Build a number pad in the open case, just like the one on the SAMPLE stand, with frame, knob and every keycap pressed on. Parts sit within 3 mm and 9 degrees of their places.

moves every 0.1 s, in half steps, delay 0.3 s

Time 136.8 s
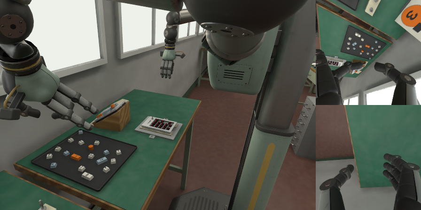C525 R517579533500600500461500408072t500455645i523544647m500544647r477544647e582490562 L435558345488590541401490492025t500522629i523399631m500480630r477397629e514495289

L524542571505478473500e461544515
L523536574503480474500
L525534568499482476500
Re497502499 L522526567497482479500e455520526
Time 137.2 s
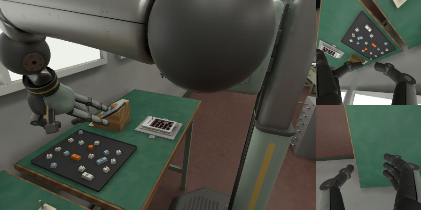C525 R517579533500600500461500408072t500455645i523544647m500544647r477544647e582490562 L440570358497588547405512471025t500522629i523399631m500480630r477397629e508507289

L523520565493484481500e453512527
L524518566490484480500e447504533
L524516557488484484500e453496532
L520512546487486486500e458490532
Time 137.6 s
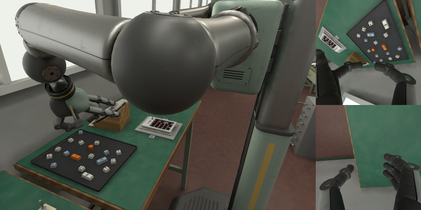C525 R517579533500600500461500408072t500455645i523544647m500544647r477544647e582490562 L444578372506588547413528459025t500522629i523399631m500480630r477397629e499513294

L521508539486486489500e460490531
L518508531484486490500e461486535
L515506526483484493500e464476531
L511502519482484495500e468472529
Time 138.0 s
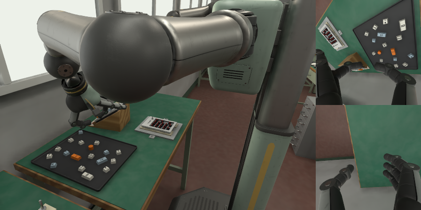C525 R517579533500600500461500408072t500455645i523544647m500544647r477544647e582491562 L449581385512590541423535446025t500522629i523399631m500480630r477397629e489513300

L510502511481486498500e471470528
L509502505482486500500e477470525
L504498500483484502500e480468528
L503496496483484502500e481470525
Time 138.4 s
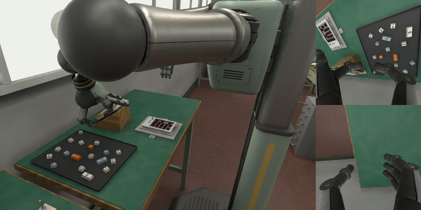C525 R517579533500600500461500408072t500455645i523544647m500544647r477544647e582491562 L452583391513594531432531433025t500522629i523399631m500480630r477397629e481508307

L501496493484484503500e484470526
L499498489484486503500e486468522
L498496487485486505500e490466520
L497494486487486504500e494466519
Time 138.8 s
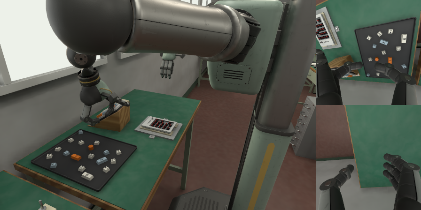C525 R517579533500600500461500408072t500455645i523544647m500544647r477544647e582491562 L453583391510597520441522422025t500522629i523399631m500480630r477397629e477502312

L497492486488488503500e495470516
L497492486489488505500e495478516
L497494486489490505500e495478513
L497496486491492504500e497480513
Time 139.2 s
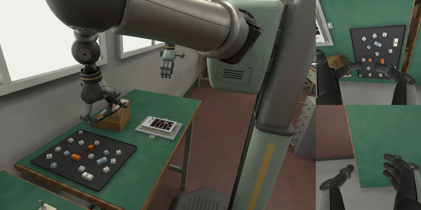C525 R517579533500600500461500408072t500455645i523544647m500544647r477544647e582491562 L452583389506599511448512415025t500522629i523399631m500480630r477397629e476494316

L497494490493492504500e496484511
L498494492495494504500e499486507
L499496494496496502500e498490505
L500498496498498501500e498494505
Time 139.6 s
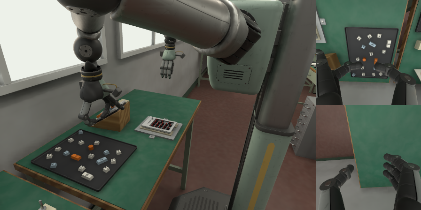C525 R517579533500600500461500408072t500455645i523544647m500544647r477544647e582491562 L451582386502600503456503410025t500522629i523399631m500480630r477397629e475490318

hold
L502498499
hold
hold
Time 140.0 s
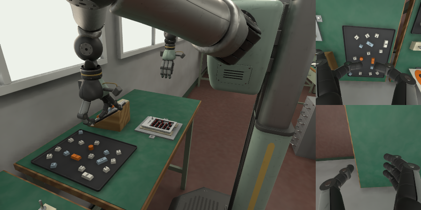C525 R517579533500600500461500408072t500455645i523544647m500544647r477544647e582491562 L450581384500600500459500409025t500522629i523399631m500480630r477397629e475488319

L497508495500504500500
L491522487500512500500
L486538480502536499500
L480548478504562498500
L480554477505576496500e495520498
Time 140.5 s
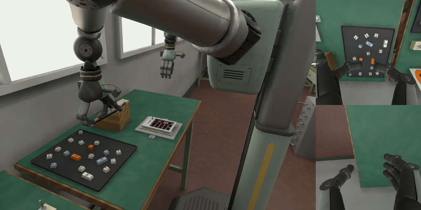C525 R517579533500600500461500408072t500455645i523544647m500544647r477544647e582491562 L450583384500600500457500410025t500522629i523399631m500480630r477397629e475488319

L480554478505578496500e492524502
L480554478503578496500e490528503
L480554478503580496500e487536506
L481554480501578497500e484534512
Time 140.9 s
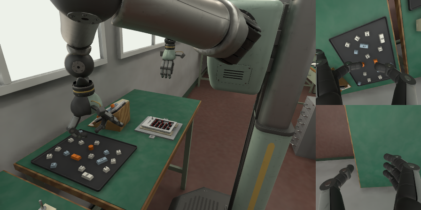C525 R517579533500600500461500408072t500455645i523544647m500544647r477544647e582491562 L446592380502600501426503433025t500522629i523399631m500480630r477397629e475492318

L484554481501576497500e486532512
L485548483501570497500e486530516
L486542485501562497500e485520519
L490532489499546498500e487518515
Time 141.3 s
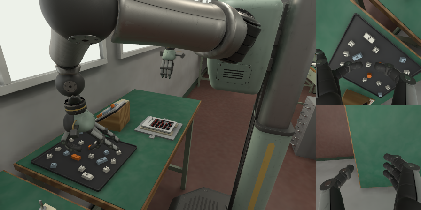C525 R517579533500600500461500408072t500455645i523544647m500544647r477544647e582490562 L441604375506600501401506486025t500522629i523399631m500480630r477397629e472499319

L497520495499530498500e493524508
L501508497500516500500e497518504
Le498500501
L502498499
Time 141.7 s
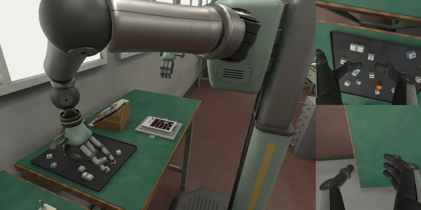C525 R517579533500600500461500408072t500455645i523544647m500544647r477544647e582490562 L438615372508600497406509533025t500522629i523399631m500480630r477397629e469504322

L502500499
hold
hold
hold
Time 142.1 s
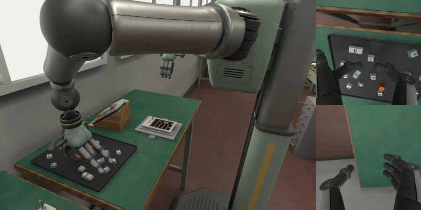C525 R517579533500600500461500408072t500455645i523544647m500544647r477544647e582490562 L438615371508600497408509537025t500522629i523399631m500480630r477397629e469506322

L500498500
hold
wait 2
L501512497
L498524496t500497499i500498498m500502500
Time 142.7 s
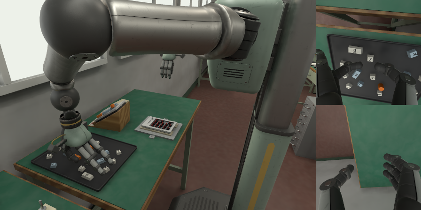C525 R517579533500600500461500408072t500455645i523544647m500544647r477544647e582490562 L438615371508600497408509537025t500522629i523399631m500480630r477397629e469506322

L498522496t500494499m500505500
L501514497t500494500
L502506499m500505500
Lt500497500m500505500
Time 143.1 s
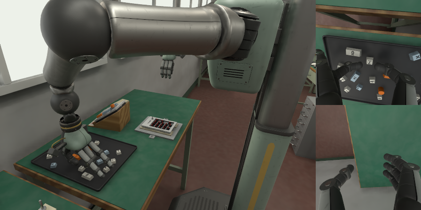C525 R517579533500600500461500408072t500455645i523544647m500544647r477544647e582490562 L437619371508600497408509537023t500521629i523399631m500481630r477397629e469507323

Lt500497500m500505500
Lt500497500m500505500
Lt500496500m500505500
Lt500501500m500501500
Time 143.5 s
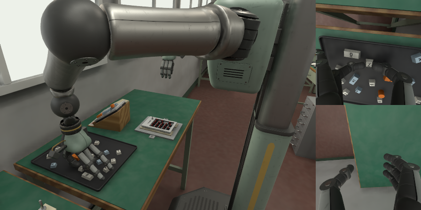C525 R517579533500600500461500408072t500455645i523544647m500544647r477544647e582490562 L437620371508600497408509537012t500516629i523400631m500487631r477397629e468508324

Lt500499498i500499499m500504497r500502502
Lt500497497i500502502m500506496r500505504
L502500499i500506505r500506505
Lt500496498i500507506m500507497r500506505
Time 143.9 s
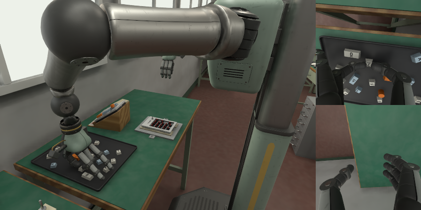C525 R517579533500600500461500408072t500455645i523544647m500544647r477544647e582490562 L437620371508600497408509537008t500515630i523400631m500489631r477397629e468508323

L502500499i500507505r500506505
Li500506504r500507505
Li500504503r500507505
Li500506503r500507504
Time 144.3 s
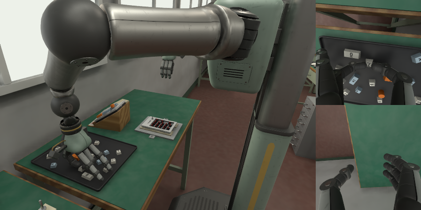C525 R517579533500600500461500408072t500455645i523544647m500544647r477544647e582490562 L437620371508600497408509537008t500515629i523406636m500489631r477403634e468508323

Li500505503r500507504
Li500503501r500507504
Li500504502r500507504
L502498499i500504502r500507504
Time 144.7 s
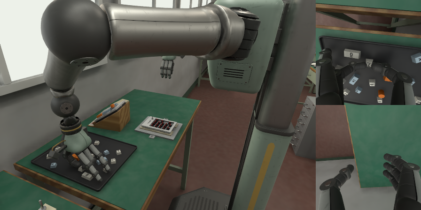C525 R517579533500600500461500408072t500455645i523544647m500544647r477544647e582490562 L437620371508600497408509537008t500515629i523413641m500489631r477412640e468508323

L505488502500498500500i500505503r500506503
L510472506
L526458525500484500500
L550448551500462500500
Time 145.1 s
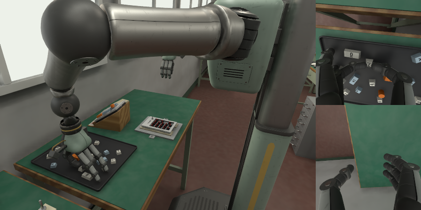C525 R517579533500600500461500408072t500455645i523544647m500544647r477544647e582490562 L437620371508600497407509537008t500515629i523417643m500489631r477419644e468508323

L568450571500448500500
L577462580500444500500e488490521
L582474585500442500500e481490534
L581482583500442500500
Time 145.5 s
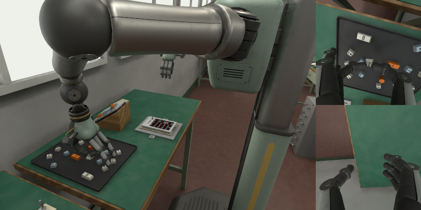C525 R517579533500600500461500408072t500455645i523544647m500544647r477544647e582490562 L443612377508600498403509523008t500515629i523420645m500489631r477422645e469506322

L579486584500444500500
L581490583500444500500
L582494585502442499500
L582498585502442499500e471508586
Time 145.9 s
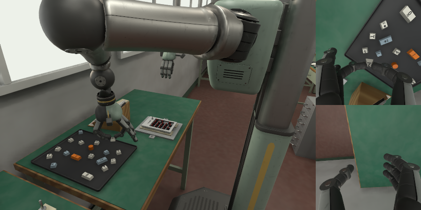C525 R517579533500600500461500408072t500455645i523544647m500544647r477544647e582491562 L462606397508600502403508476008t500515629i523420645m500489631r477422645e466505328

L582500585502442499500e472504598
L581502583500444500500
L577508580502446499500
L571512572502450499500
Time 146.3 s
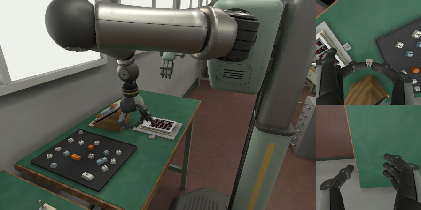C525 R517579533500600500461500408072t500455645i523544647m500544647r477544647e582491562 L479605416506600505422508438008t500515629i523420645m500489631r477422645e459506344

L557516557503458501500
L535518534501472502500
L519514515502484499500
hold
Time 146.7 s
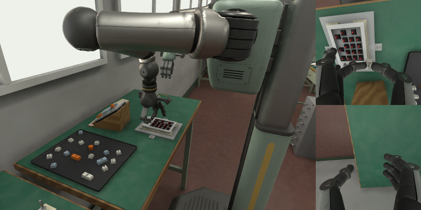C525 R517579534500600500461500408072t500455645i523544647m500544647r477544647e582491562 L495607433504600507451508413008t500515629i523420645m500489631r477422645e456510368

hold
hold
hold
hold
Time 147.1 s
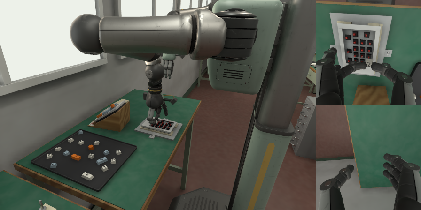C525 R517579534500600500461500408072t500455645i523544647m500544647r477544647e582491562 L499609437504600508461509408008t500515629i523420645m500489631r477422645e456513376

hold
hold
hold
L504510500500498500500
L508520503
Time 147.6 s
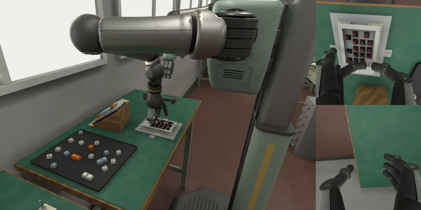C525 R517579534500600500461500408072t500455645i523544647m500544647r477544647e582491562 L499609437504600508461509409008t500515629i523420645m500489631r477422645e456513376

L507522501
L504516498t500497498m500505497
L501510497t500499499m500502499
Lt500501500m500499500
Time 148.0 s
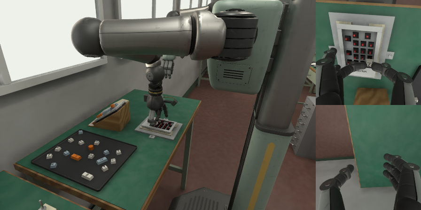C525 R517579534500600500461500408072t500455645i523544647m500544647r477544647e582491562 L500612437504600508461509408008t500515629i523420645m500489631r477422645e456515377

hold
Lt500502500m500498500
Lt500503500i500492495m500495500r500491495
Lt500502500i500487492r500485491
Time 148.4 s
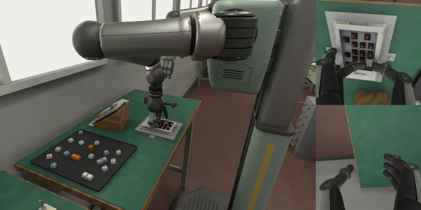C525 R517579534500600500461500408072t500455645i523544647m500544647r477544647e582491562 L500614437504600508461509408009t500516629i523420645m500489631r477422645e456517377

L501492497t500501500i500486492r500483490
L502484499t500496500i500483488m500503500r500482487e499482503
L504484500496500502500t500493500m500505500e502474521
L504488500493500504500t500494500m500505500e502474532
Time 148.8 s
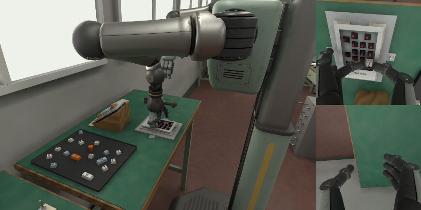C525 R517579534500600500461500408072t500455645i523544647m500544647r477544647e582491562 L500614437504600508461509408015t500518629i523414641m500486631r477416642e456517377

L502492499t500495500m500505500e503482523
L501496497t500496500m500505500e500494509
Lt500496500m500505500
Lt500496500m500505500
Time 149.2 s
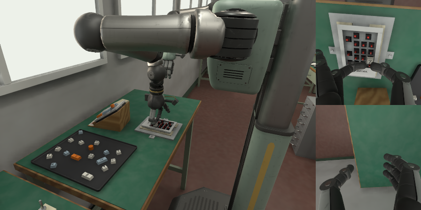C525 R517579534500600500461500408072t500455645i523544647m500544647r477544647e582491562 L500611438502600505461506408006t500513629i523398630m500489631r477398629e456512381

Lt500496499
Lt500498498m500504498r500500501
L502502499t500498498i500502502m500505497r500502502
L501508497i500504503r500504504
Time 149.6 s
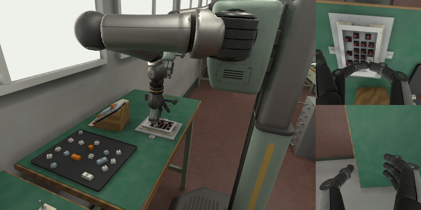C525 R517579533500600500461500408072t500455645i523544647m500544647r477544647e582491562 L500611438502600505461505408000t500509630i523398630m500494631r477398629e457511382

L503512496i500505504r500506505
L501512497r500506505
L501514497i500505504r500506505
L501518497i500505504m500503498r500505504
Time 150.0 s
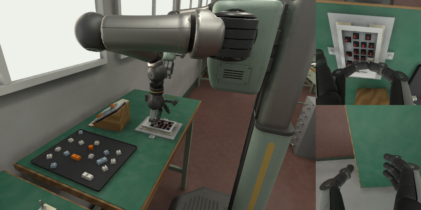C525 R517579534500600500461500408072t500455645i523544647m500544647r477544647e582491562 L500612438502600505461505408000t500509629i523401632m500495631r477400631e457512382

L501516497t500497499m500505498r500503502
L501514497t500496499i500504503m500507497r500503502
Li500504503r500504503
L501512497500500500500t500497500i500505503r500507504
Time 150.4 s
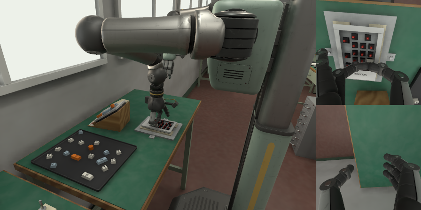C525 R517579534500600500461500408072t500455645i523544647m500544647r477544647e582491562 L500614438502600505461505408000t500508628i523405636m500495630r477405636e457514382

hold
L497504486t500499501i500501500m500505499r500503501
L489492468t500505502i500493495m500497501r500493495
L472482438500498500500t500512503i500488491m500488501r500485490
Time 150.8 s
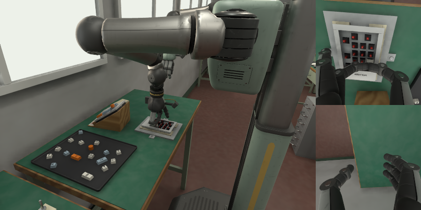C525 R517579534500600500461500408072t500455645i523544647m500544647r477544647e582491562 L500615438502600505461505408000t500508627i523410639m500495629r477410639e457515382

L451476410502494499500t500513501i500487490m500485501r500485489
L435478396502492499500e508476353
L427484396500490500500i500495496e521474352
L419488408500492500500
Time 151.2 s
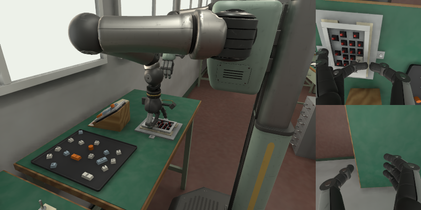C525 R517579534500600500461500408072t500455645i523544647m500544647r477544647e582491562 L496612429502600505462505408007t500514629i523405635m500489630r477404635e456513374

L411492419500492500500r500497498
L400494429500490500500
L393498437500492500500r500496496
L387500446502492499500r500498498
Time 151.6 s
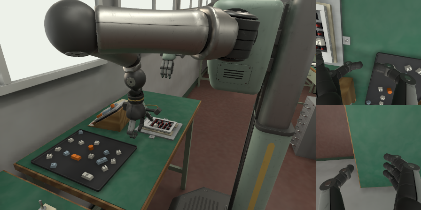C525 R517579533500600500461500408072t500455645i523544647m500544647r477544647e582491562 L478609408502600506468506405024t500521629i523397629m500480631r477401633e460508342

L384500459502492499500e510496484
L379502472500490500500e494490510
L379504486500490500500
L377506498501492502500
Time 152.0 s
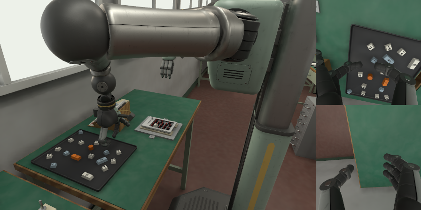C525 R517579533500600500461500408072t500455645i523544647m500544647r477544647e582491562 L454609395502600507475508404025t500522629i523398629m500480631r477398629e468508325

L377510509501492502500
L385512516501492502500
L395512522501492502500e467508587
L420514524499492503500
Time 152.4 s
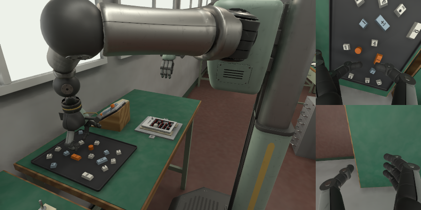C525 R517579533500600500461500408072t500455645i523544647m500544647r477544647e582490562 L427611392502600508481508402025t500522629i523398629m500480631r477398629e465507330

L448514521
L474512511501498502500
hold
hold
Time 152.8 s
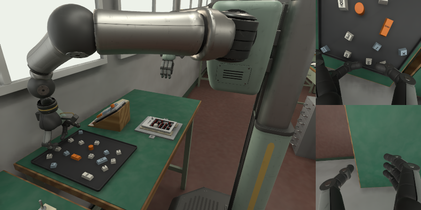C525 R517579533500600500461500408072t500455645i523544647m500544647r477544647e582491562 L406614397502600508486508401025t500522629i523398629m500480631r477398629e458510347

hold
hold
L500498500500504500500
L502498499500512500500
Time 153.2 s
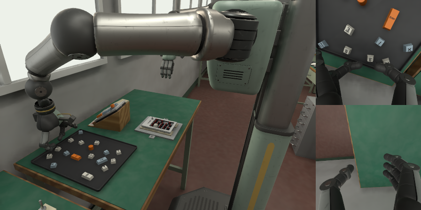C525 R517579533500600500461500408072t500455645i523544647m500544647r477544647e582491562 L404615398502600509487509401025t500522629i523398629m500480631r477398629e458511351

L502496499500542500500
L502494499500574500500
L502494499500588500500
L501494497500588500500
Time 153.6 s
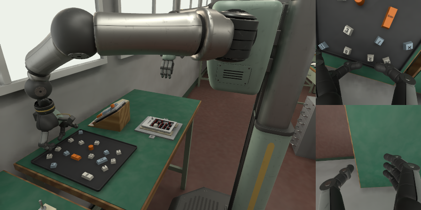C525 R517579533500600500461500408072t500455645i523544647m500544647r477544647e582491562 L404615398502600509478509403025t500522629i523398629m500480631r477398629e457511351

L501494497500590500500e495502531
Re496498500 L503496496500590500500
L503498496500590500500e494506528
L501494497501590502500e497510521
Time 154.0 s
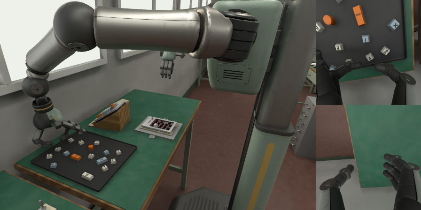C525 R517579533500600500461500408072t500455645i523544647m500544647r477544647e582491562 L404614397507600506424509436025t500522629i523398629m500480631r477398629e457508357

L506500495500590500500
L503498496500592500500e500506522
L503500496500590500500
L505502496500588500500e500500513
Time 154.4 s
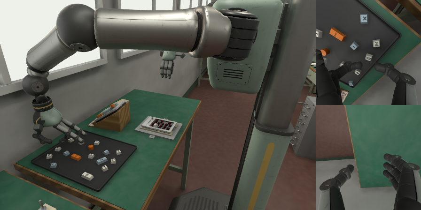C525 R517578533500600500461500408072t500455645i523544647m500544647r477544647e582490562 L404614397509600501400509498025t500522629i523398629m500480631r477398629e456509361

L503500496500590500500e499500512
L503502496498592501500
L504502498500590500500e498502501
L504502498500588500500
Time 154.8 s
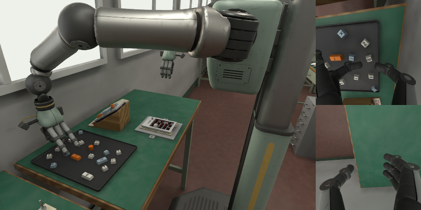C525 R517579533500600500461500408072t500455645i523544647m500544647r477544647e582491562 L405614396507600495422509562025t500522629i523398629m500480631r477398629e456508363

L503502496500582500500e501510493
L502500499500574500500
L503502496500552500500e501504497
L504500498500534500500e500510496
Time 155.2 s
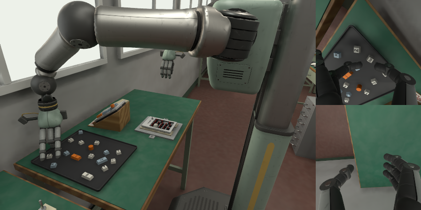C525 R517579533500600500461500408072t500455645i523544647m500544647r477544647e582491562 L405615396502600492477509597025t500522629i523398629m500480631r477398629e456507363

L504498498500516500500
L502498499500504500500
hold
hold
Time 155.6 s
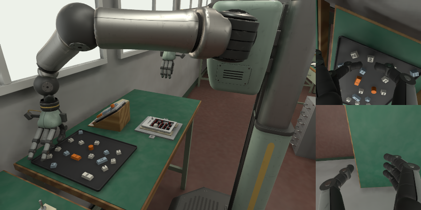C525 R517579533500600500461500408072t500455645i523544647m500544647r477544647e582491562 L405616396499600491512509599025t500522629i523398629m500480631r477398629e456508360

hold
hold
L500514500
L498526501500502500500t500498500m500502500
L500524500t500495500m500506500
